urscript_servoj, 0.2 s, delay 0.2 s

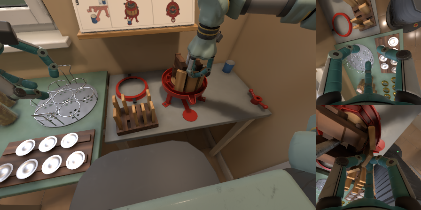R joints 119 45 -109 105 -104 103 25, 479 -239 205, 4 0 -100, -100 1 -4, 6, tips 0 -15 146, 6 7 142, -5 7 143. L joints 119 56 -75 125 -100 116 -129, 366 204 328, 21 -24 -95, -96 -25 -15, 48, tips 0 32 146, 28 -16 147, -28 -16 147. Torso joints 254. Base. Head -11 51. Camera 100 -15 523, 61 -12 -78, -19 -98 0
servoj([2.0830, 0.7880, -1.9025, 1.8406, -1.8199, 1.8046, 0.4301]) # right
rq_move(244) # right
set_thumb([0.000, -0.015, 0.146]) # right
set_index([0.006, 0.007, 0.142]) # right
set_middle([-0.005, 0.007, 0.143]) # right
servoj([2.0835, 0.9803, -1.3072, 2.1756, -1.7398, 2.0162, -2.2489]) # left
rq_move(169) # left
set_thumb([0.000, 0.032, 0.146]) # left
set_index([0.028, -0.016, 0.147]) # left
set_middle([-0.028, -0.016, 0.147]) # left
set_torso([0.254])
set_base([0.000, 0.000, 0.0000])
set_head([-0.1946, 0.8915])

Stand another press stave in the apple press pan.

servoj([2.0777, 0.7885, -1.9025, 1.8409, -1.8214, 1.7994, 0.4331]) # right
rq_move(255) # right
set_thumb([0.000, -0.006, 0.139]) # right
set_index([0.000, 0.000, 0.136]) # right
set_middle([0.001, 0.000, 0.135]) # right
rq_move(170) # left
set_middle([-0.028, -0.016, 0.146]) # left
set_base([0.000, 0.000, 0.0002])
